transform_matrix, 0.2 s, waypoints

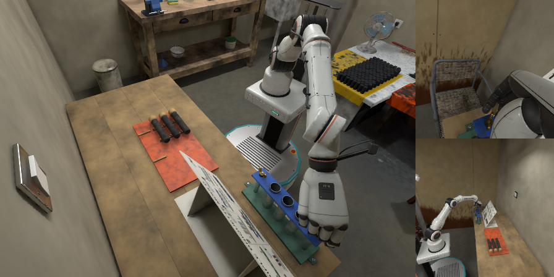R 643 572 153, -14 21 -97, 82 58 0, 31, tips 21 30 177, 21 103 178, 9 61 105, -14 57 93, -31 55 85. Base. Camera 1067 513 782, -47 -48 -74, -74 68 3
matrix: -0.558 0.817 -0.143 0.643 0.791 0.576 0.207 0.572 0.252 0.003 -0.968 0.153; gripper: 0.031; thumb: 0.021 0.030 0.177; index: 0.021 0.103 0.178; middle: 0.009 0.061 0.105; ring: -0.014 0.057 0.093; little: -0.031 0.055 0.085
base: 0.000 0.000 0.000

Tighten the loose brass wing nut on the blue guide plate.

matrix: -0.558 0.817 -0.146 0.648 0.790 0.577 0.206 0.560 0.253 0.000 -0.968 0.153; gripper: 0.030; middle: 0.009 0.062 0.105; little: -0.030 0.055 0.085
